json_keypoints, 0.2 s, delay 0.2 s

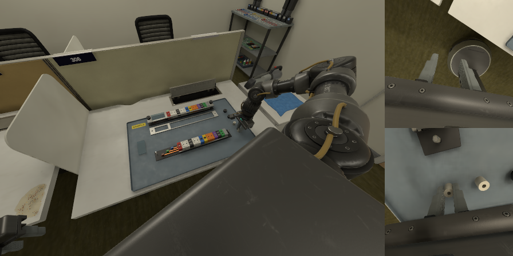R 329 -579 24, 1 0 -100, 96 -28 1, 17. L 360 350 207, 0 0 -100, 0 -100 0, 42. Base. Head -36 53. Camera 110 -44 687, 49 -36 -80, -59 -81 0
{"right": {"points": [327.8, -579.1, 144.2, 310.9, -573.6, 24.1, 346.2, -583.9, 24.3]}, "left": {"points": [359.6, 349.8, 327.1, 359.7, 318.8, 207.2, 359.6, 380.5, 207.1]}, "base": [0.0, 0.0, 0.000], "head": [-0.631, 0.922]}

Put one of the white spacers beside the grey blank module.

{"right": {"points": [328.4, -578.2, 168.8, 319.6, -575.1, 48.7, 338.8, -580.7, 48.8]}, "left": {"points": [359.6, 350.1, 327.0, 359.7, 319.0, 207.1, 359.6, 380.8, 207.0]}}
